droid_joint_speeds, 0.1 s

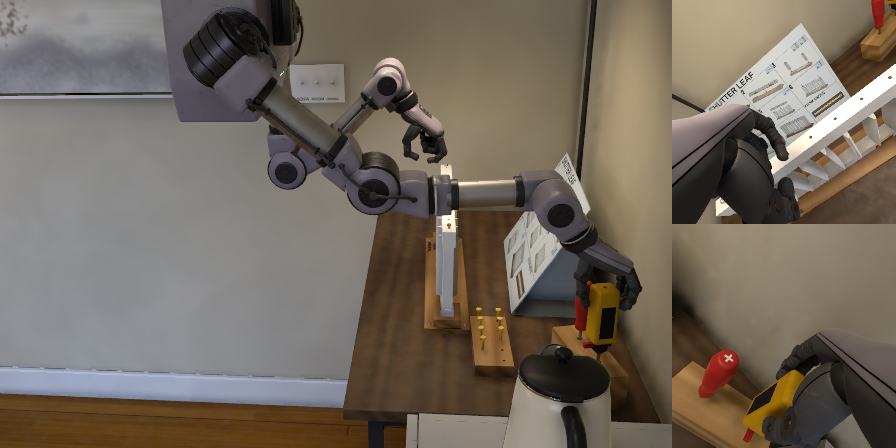R joints 41 -5 51 3 -56 -12, 700 -194 196, 0 0 -100, 97 23 0, 42, tips 15 18 124, 23 75 125, 5 75 125, -13 75 121, -33 72 109. L joints -3 2 139 0 -106 0, 370 286 306, -12 5 -99, -99 0 12, 9, tips 15 -29 108, 22 -63 109, 5 -43 74, -11 -40 66, -27 -37 60. Torso joints 673. Base. Camera 384 -1460 853, -12 92 -37, 99 12 -3

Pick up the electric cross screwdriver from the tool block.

[0.00, 0.00, 0.00, 0.00, 0.00, 0.00, 0.64, 0.000, 0.010, 0.000, -0.001, -0.015, 0.000, 0.000, -0.015, 0.001, 0.003, -0.023, 0.000, 0.005, -0.011, 0.000, 0.00, 0.00, 0.00, 0.00, 0.00, 0.00, 0.91, 0.000, 0.000, 0.000, 0.000, 0.000, 0.000, 0.000, 0.000, 0.000, 0.000, 0.000, 0.000, 0.000, 0.000, 0.000, 0.000, 0.000, 0.000, 0.00]
